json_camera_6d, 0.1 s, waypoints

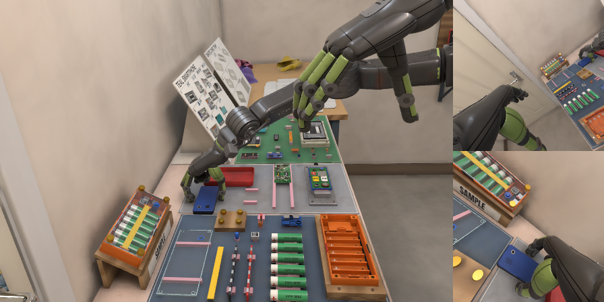R -53 118 975, 7 91 41, -99 2 13, 62, tips 15 8 124, 24 85 125, 6 86 125, -10 40 67, -22 39 60. L 150 -42 433, 8 90 42, 99 -2 -14, 96, tips 15 12 123, 21 -106 124, 4 -106 125, -13 -107 122, -28 -104 102. Base. Camera 1368, -7 -91 -42
{"right": {"position": [-0.053, 0.118, 0.975], "rotation": [-0.116, 0.418, -0.901, -0.991, 0.015, 0.135], "gripper": 0.062, "thumb": [0.015, 0.008, 0.124], "index": [0.024, 0.085, 0.125], "middle": [0.006, 0.086, 0.125], "ring": [-0.010, 0.040, 0.067], "little": [-0.022, 0.039, 0.060]}, "left": {"position": [0.150, -0.042, 0.433], "rotation": [0.122, -0.427, 0.896, 0.990, -0.018, -0.143], "gripper": 0.096, "thumb": [0.015, 0.012, 0.123], "index": [0.021, -0.106, 0.124], "middle": [0.004, -0.106, 0.125], "ring": [-0.013, -0.107, 0.122], "little": [-0.028, -0.104, 0.102]}, "base": [0.000, 0.000, 0.000]}

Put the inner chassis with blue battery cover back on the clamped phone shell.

{"right": {"position": [-0.053, 0.119, 0.975], "rotation": [-0.116, 0.412, -0.904, -0.990, 0.027, 0.139], "gripper": 0.062, "thumb": [0.015, 0.008, 0.124], "index": [0.023, 0.085, 0.125], "middle": [0.006, 0.086, 0.125], "ring": [-0.010, 0.040, 0.067], "little": [-0.021, 0.039, 0.060]}, "left": {"position": [0.150, -0.042, 0.433], "rotation": [0.122, -0.426, 0.897, 0.990, -0.017, -0.142], "gripper": 0.096, "thumb": [0.015, 0.012, 0.123], "index": [0.021, -0.106, 0.124], "middle": [0.004, -0.106, 0.125], "ring": [-0.013, -0.107, 0.122], "little": [-0.028, -0.104, 0.102]}, "base": [-0.001, 0.000, -0.001]}
